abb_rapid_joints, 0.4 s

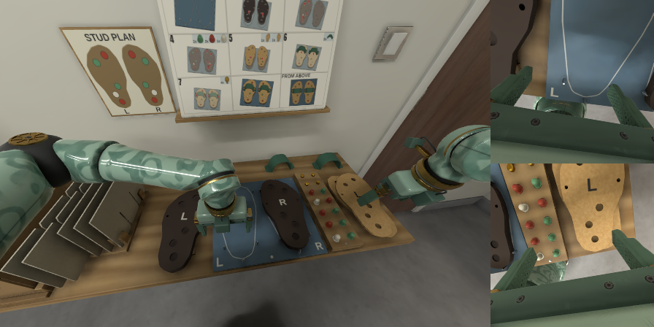R joints 77 83 -66 126 109 -96 -116, 434 -368 142, 26 4 -97, 14 -99 0, 110. L joints 97 23 -101 117 -128 97 71, 387 53 64, 1 0 -100, 8 -100 1, 110. Torso joints 274. Base. Head 0 43. Camera 176 0 506, 74 0 -68, 0 -100 0
T_ROB_R: MoveAbsJ [77.4,83.1,-66.0,126.0,109.3,-96.0,-115.9], vmax, fine, tool0;
T_ROB_R: g_MoveTo 110.0;
T_ROB_L: MoveAbsJ [97.2,23.3,-100.7,117.5,-128.1,96.5,70.5], vmax, fine, tool0;
T_ROB_L: g_MoveTo 110.0;
Set_torso [273.6];
Set_base [0.0,0.0,0.0];
Set_head [0.0,42.5];

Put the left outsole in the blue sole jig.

T_ROB_R: MoveAbsJ [77.5,83.1,-66.0,126.0,109.3,-96.1,-115.8], vmax, fine, tool0;
T_ROB_L: MoveAbsJ [99.0,42.7,-104.5,129.8,-129.3,94.0,62.6], vmax, fine, tool0;
Set_base [-0.1,-0.1,0.0];
Set_head [-0.1,42.6];
